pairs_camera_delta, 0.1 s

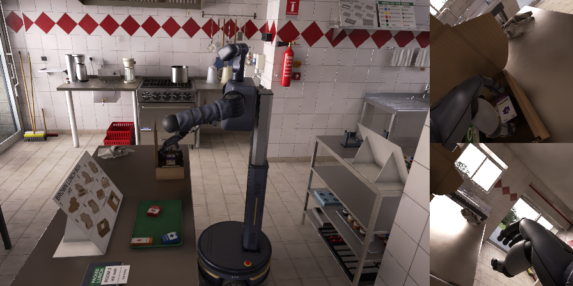R -189 -99 2170, -69 70 19, -71 -61 -35, 35, tips 15 22 124, 21 73 125, 4 72 125, -13 73 122, -28 75 109. L -278 70 1891, -3 92 38, 99 -3 14, 68, tips 15 -5 125, 24 -87 126, 6 -88 125, -10 -40 66, -22 -39 59. Base. Camera 1740, 3 -92 -38

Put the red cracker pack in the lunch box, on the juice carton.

R: position x=+0 y=+0 z=+0 grip=+1 thumb thumb_x=+0 thumb_y=+0 thumb_z=+0 index index_x=+0 index_y=+0 index_z=+0 middle middle_x=+0 middle_y=+0 middle_z=-1 ring ring_x=+0 ring_y=+0 ring_z=+0 little little_x=+0 little_y=+0 little_z=+0 | L: position x=+6 y=-11 z=-30 rotation rx=+0.0 ry=-3.8 rz=-0.9 grip=+1 thumb thumb_x=+0 thumb_y=+0 thumb_z=+0 index index_x=+0 index_y=+0 index_z=+0 middle middle_x=+0 middle_y=+0 middle_z=+0 ring ring_x=+0 ring_y=+0 ring_z=+0 little little_x=+0 little_y=+0 little_z=+0 | base forward=+0 left=+0 turn_left=+0.0
